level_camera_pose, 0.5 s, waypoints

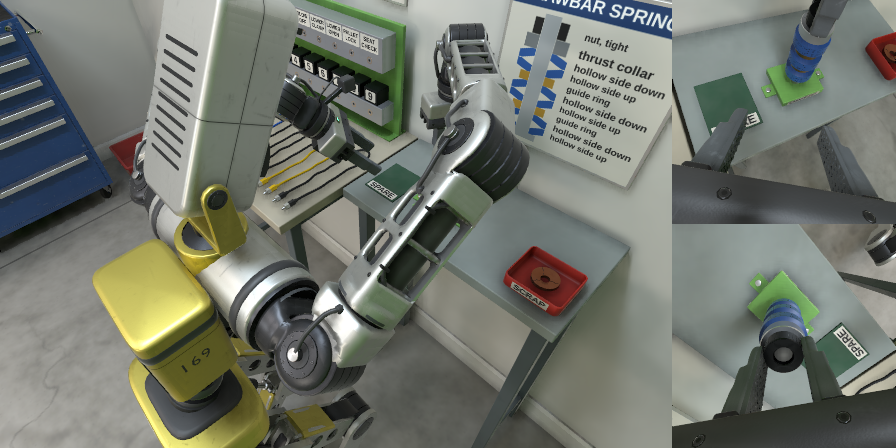R 183 515 677, 0 100 0, -98 0 -18, 33. L 32 519 679, 71 70 9, 12 0 -99, 66. Base. Camera 676, -5 72 69, 100 7 0
R546629419500600500402500482033 L508630420571570509512500401066 B500500500

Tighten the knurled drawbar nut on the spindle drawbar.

R546629419500600500401500485060
